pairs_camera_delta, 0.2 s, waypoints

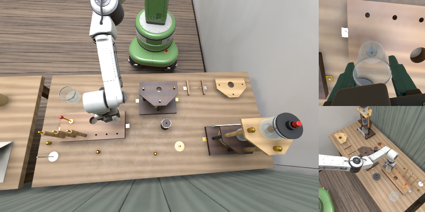R -243 54 724, -7 31 95, -94 29 -16, 59. Base. Camera 1541, 7 -31 -95

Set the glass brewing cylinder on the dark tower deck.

position x=+0 y=+0 z=+0 grip=-8 | base forward=+0 left=+0 turn_left=+0.0
